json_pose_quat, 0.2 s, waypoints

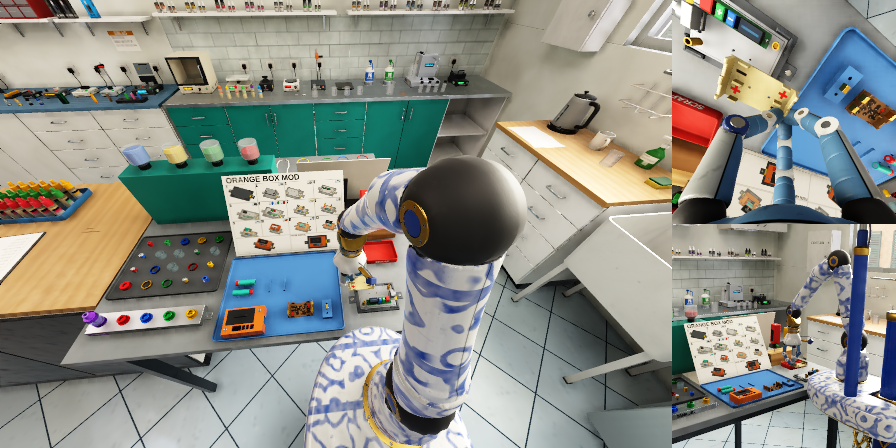R 370 73 88, 1 0 -100, 0 100 0, 0, tips 0 -9 146, 5 4 146, -6 5 145. Base. Camera 19 144 717, 68 -6 -73, -9 -100 0
{"arm": {"position": [0.370, 0.073, 0.088], "rotation": [0.003, 0.002, 1.000, 0.001], "gripper": 0.000, "thumb": [0.000, -0.009, 0.146], "index": [0.005, 0.004, 0.146], "middle": [-0.006, 0.005, 0.145]}, "base": [0.000, 0.000, 0.000]}

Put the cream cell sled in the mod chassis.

{"arm": {"position": [0.361, 0.035, 0.079], "rotation": [0.001, 0.002, 1.000, -0.004], "gripper": 0.007, "thumb": [0.000, 0.007, 0.137], "index": [-0.012, -0.007, 0.133], "middle": [0.012, -0.007, 0.132]}}
